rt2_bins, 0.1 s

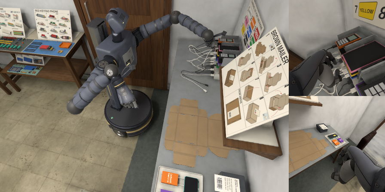R 419 -399 1040, 24 24 -94, 71 -70 0, 13, tips 17 28 106, 17 67 108, 6 43 74, -10 40 66, -22 39 60. L 665 380 948, 34 8 -94, 25 -97 0, 8, tips 17 -31 107, 18 -64 108, 7 -43 73, -10 -40 65, -21 -40 59. Base. Camera 768 -862 1804, -34 54 -77, 88 46 -6

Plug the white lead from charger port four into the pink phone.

0 128 128 128 128 128 128 221 128 128 128 128 128 128 128 128 128 128 128 128 128 128 128 129 128 128 129 123 127 229 128 129 128 128 127 128 128 128 128 128 128 128 128 128 128 128 128 128
